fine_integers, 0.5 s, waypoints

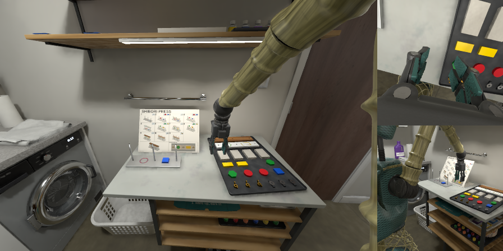R 650 -265 146, 0 1 -100, -20 -98 -1, 54. Base. Camera 141 -17 539, 89 -16 -43, -18 -98 0
64964,-26547,14554,-31159,3115,-53,5358,0,0,0

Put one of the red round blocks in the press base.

58366,-42928,7791,-31234,3140,-11,5358,0,0,0
